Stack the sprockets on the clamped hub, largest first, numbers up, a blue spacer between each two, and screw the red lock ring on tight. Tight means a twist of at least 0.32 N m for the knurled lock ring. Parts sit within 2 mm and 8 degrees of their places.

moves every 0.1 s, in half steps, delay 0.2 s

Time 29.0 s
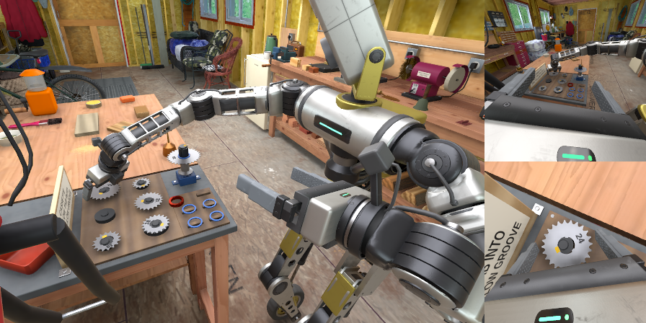C530 R389632427452584525546500589099e469571460 L511555334435507576575527561110e601598289

R500498500
R502486499
R504470500500496500490
R516446505500476500500
R531430510500454500500
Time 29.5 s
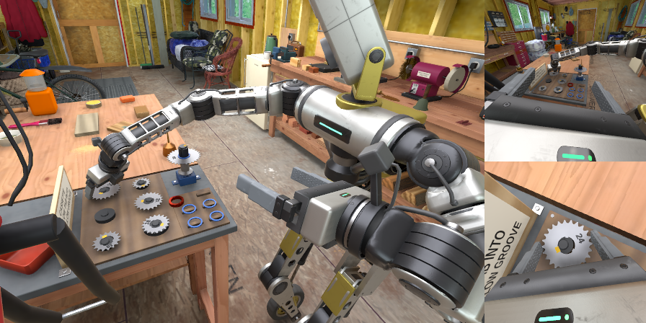C530 R389632426452584525546500589093e469570460 L511555334435507576575527561110e601598289

R549424518500432500500
R565426521499418498500
R577432523499410498500
R583438522500408500500
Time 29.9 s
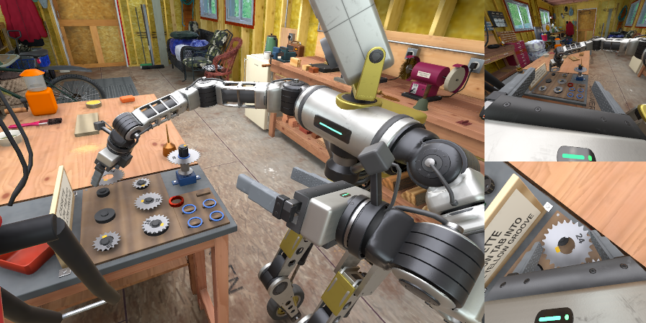C530 R395618428446584509517500599093e472564478 L511555334435507576575527561110e601598289

R590448526500408500500
R593456528499408498500
R596464529499408498500
R599470530500408500500
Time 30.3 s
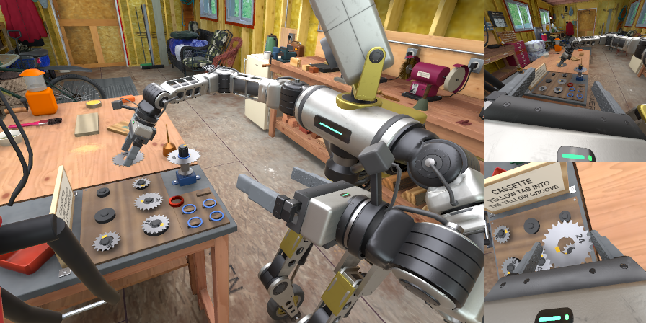C530 R410606433450584479460499592093e487561502 L511555334435507576575527561110e601598289

R603480532500408500500
R604488534499408498500
R595496532499416498500
R582502528499428498500
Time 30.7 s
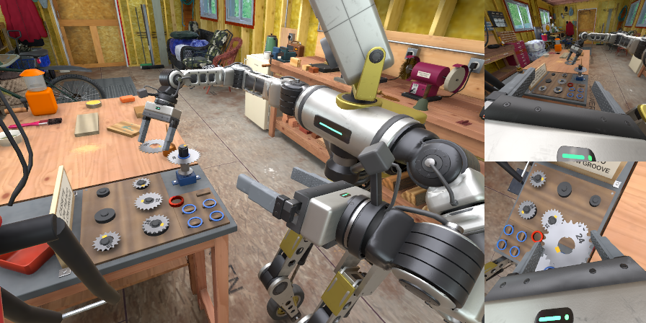C530 R431598439474584453412499547093e500561514 L511555334435507576575527561110e601598289

R559506520499448498500
R537506514499466498500
R517504506500484500500
hold
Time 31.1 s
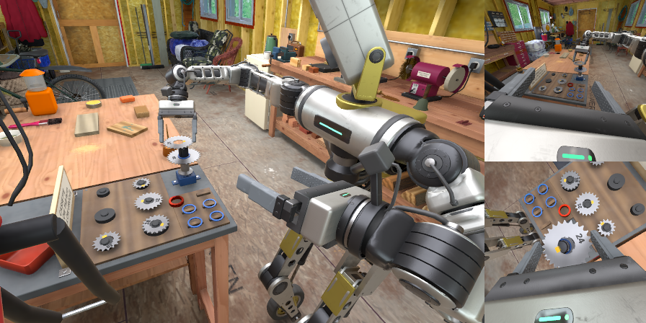C530 R451598446506584446401500489093e506561518 L511555334435507576575527561110e601598289

hold
hold
R501504497
R503510496
R503518496
